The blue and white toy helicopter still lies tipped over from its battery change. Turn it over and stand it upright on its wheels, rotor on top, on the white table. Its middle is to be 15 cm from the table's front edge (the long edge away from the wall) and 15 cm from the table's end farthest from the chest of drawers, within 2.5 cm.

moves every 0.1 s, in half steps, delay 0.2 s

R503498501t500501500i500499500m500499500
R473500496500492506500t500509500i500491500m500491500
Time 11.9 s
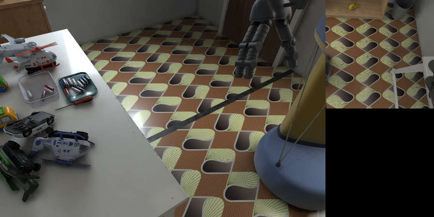C546 R573587372511586451410487457152t500408677i515590678m485590678e549558511

R431504489502478512500t500512500i500488500m500488500
R398506483502464518500t500511499i500489499m500489499
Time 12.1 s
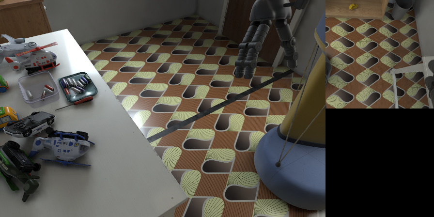C546 R571587372510586451412485456152t500411677i515587679m485587679e549558511

R384508481504456524500t500509499i500490499m500490499e493456483
R389508481502454527500t500507500i500489500m500489500e494444481
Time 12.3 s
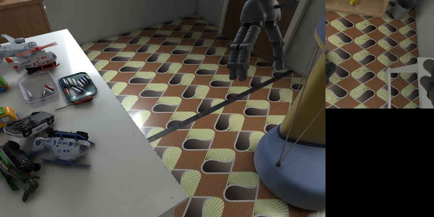C546 R561588370512587453419481445136t500420677i515578678m485578678e548556509

R398506485502452527500t500506500i500488500m500488500e491450478
R409504485502454525500t500506500i500488500m500488500e489458474
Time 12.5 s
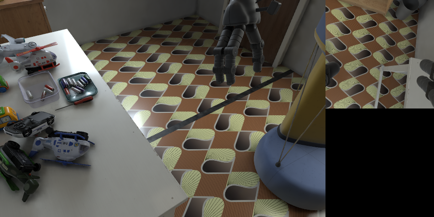C546 R549590368512589456431475432125t500425677i515572678m485572678e547550507

R424502487503460522500t500507500i500488500m500488500e489460472
R434502490502462520500t500508500i500488500m500488500e491460473
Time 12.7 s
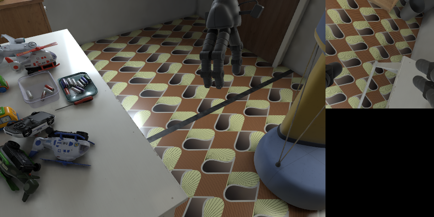C546 R539590367512590458446471421114t500428677i515565678m485565678e546546504

R438502491502464520500t500508500i500488500m500488500e492464475
R443502491502464518500t500509500i500488500m500488500e493464471
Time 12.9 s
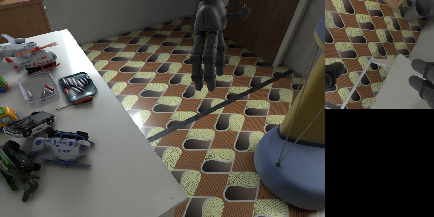C546 R532591366511591461459469414103t500433677i515558678m485558678e545542501

R449502491501466516500t500509500i500488500m500488500e493468473
R451502493502466514500t500509500i500488500m500488500e493468473
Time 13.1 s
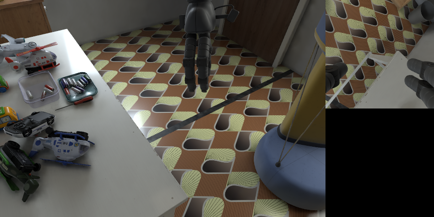C546 R525592365511592463473467410090t500438677i515551678m485551678e544539497

R453500492502468514500t500509500i500488500m500488500e493468473
R458500493502468514500t500510500i500488500m500488500e495468470
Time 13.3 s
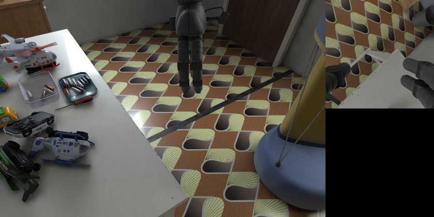C546 R520593364511593465486467407078t500443677i515543678m485544678e543535494

R460500492502470514500t500512500i500488500m500488500e495472470
R460500494502470512500t500512500i500488500m500488500e495474470
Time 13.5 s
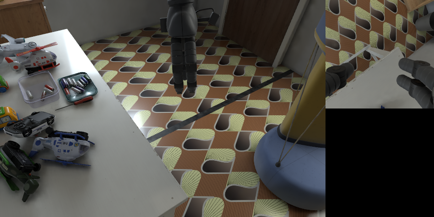C546 R515593363511594468498468405065t500449677i515537678m485537678e542532491

R460500494502470512500t500512500i500488500m500488500e495474470
R463502495502470512500t500512500i500495500m500495500e495478470
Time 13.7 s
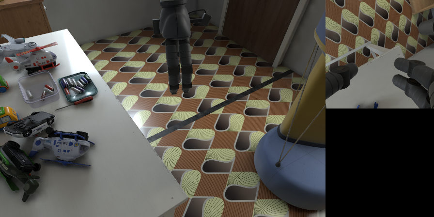C546 R510594362510595470510469406050t500456677i515529678m485529678e541530488

R465500495501470510500t500512500i500495500m500495500e495480470
R465500495501470510500t500512500e494482468
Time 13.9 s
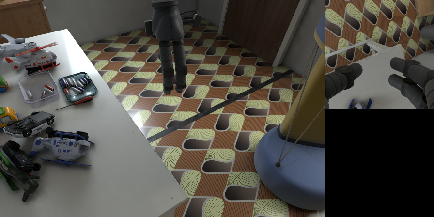C546 R506594362510595472522470407038t500463677i515523678m485523678e541527485

R465500495501470510500t500502499e495478466
R467502494501470510500t500506498i500493498m500493498e495480464
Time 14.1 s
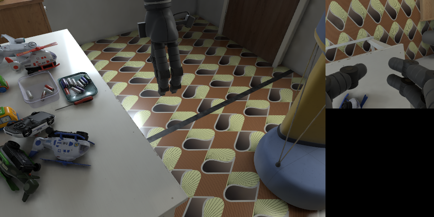C546 R502595361510596473533472410029t500471677i515522678m485522678e540525482

R467500494503470510500t500502500i500499500m500499500e494484462
R467500494503468510500t500509498i500495498m500495498e494486462
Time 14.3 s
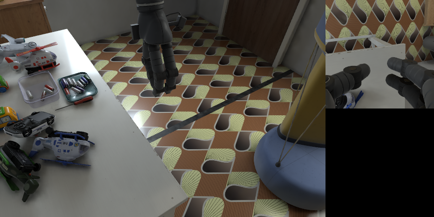C546 R498595360510596475544473414026t500472676i515520678m485520678e540522478

R467502494501468510500t500513496i500492497m500492497e496482461
R467502496501468508500t500499500i500502500m500502500
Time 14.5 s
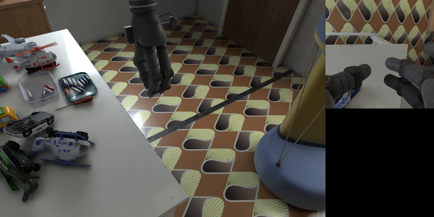C546 R494596360509597477554476420020t500476676i515518677m485518677e540520474

R469500495502470508500t500497502i500505502m500505502
R469500495502468508500e502464453
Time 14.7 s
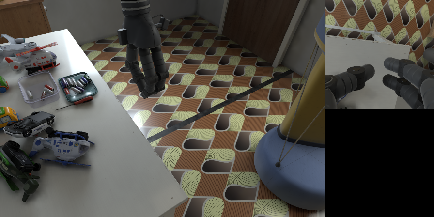C546 R490597359509597479564478427009t500483673i515514676m485514676e540517471

R467502494502466508500e511442448
R465500497502466508500e517428442
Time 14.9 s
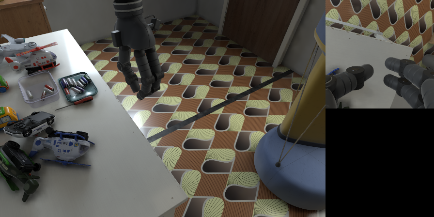C546 R487597359509598481573481434020t500477676i515520678m485520678e540513466

R465500497502464508500e518434438
R461502496502458508500
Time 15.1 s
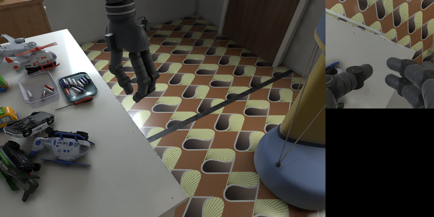C546 R483598358509598484581483444021t500477676i515520678m485520678e542505460

R456506493503454510500e514456420
R453508492503450510500e518454408
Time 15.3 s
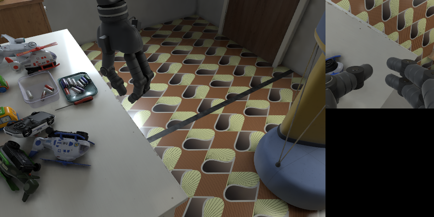C546 R480598358509599485587485453021t500477676i515520678m485520678e543501457

R452506495502446508500e519464401
R450506495504442507500e513484397
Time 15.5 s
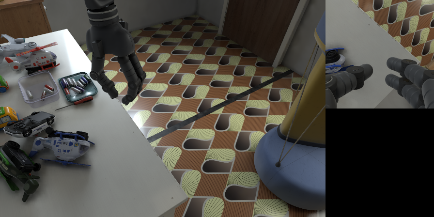C546 R473600356508599489596489473021t500477676i515520678m485520678e546493444

R449506493504440507500e510496394
R449508493504440507500
